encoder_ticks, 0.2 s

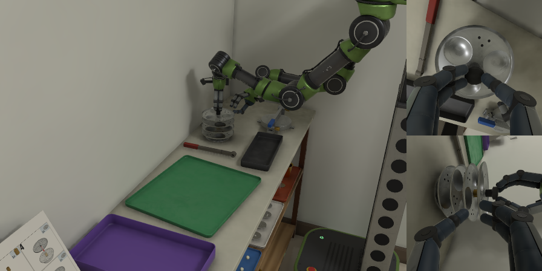R joints -4 15 81 31 -80 -65, 632 -3 115, 37 89 -26, 10 24 97, 16, tips 0 -17 146, 12 16 146, -12 16 147. L joints -6 33 76 35 -90 121, 677 100 159, 1 1 -100, 33 -94 -1, 20, tips 0 19 145, 12 -18 147, -12 -17 146. Torso joints 708. Base. Camera -6 1887 964, 35 -82 -45, -92 -40 2
2000,2215,2969,2404,1140,1313,16,0,-17,146,12,16,146,-12,16,147,1983,2426,2915,2445,1026,3420,20,0,19,145,12,-18,147,-12,-17,146,708,0,0,2048

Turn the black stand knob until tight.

1999,2215,2970,2404,1140,1313,16,0,-17,146,12,16,147,-12,17,147,1991,2515,2751,2515,816,3050,19,0,18,146,12,-18,147,-12,-17,147,708,0,0,2048
